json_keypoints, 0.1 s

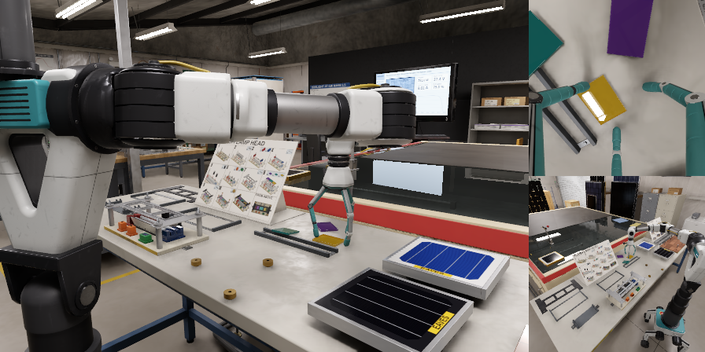R 586 -403 15, 0 0 -100, 7 -100 0, 98, tips 0 -57 199, 47 27 200, -48 27 200. Base. Camera -424 -527 374, 93 32 -18, 32 -95 -2
{"arm": {"points": [586.3, -403.2, 134.9, 582.3, -343.7, 15.1, 590.4, -461.9, 14.7], "thumb": [0.0, -57.3, 199.2], "index": [47.2, 27.2, 199.6], "middle": [-47.9, 27.3, 200.0]}, "base": [0.0, 0.0, 0.000]}

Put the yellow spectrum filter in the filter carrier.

{"arm": {"points": [586.3, -401.5, 141.3, 583.3, -343.4, 21.2, 589.7, -460.1, 21.5], "thumb": [0.0, -54.9, 199.8], "index": [47.1, 26.8, 199.7], "middle": [-48.8, 27.3, 200.1]}, "base": [0.0, -0.1, 0.000]}
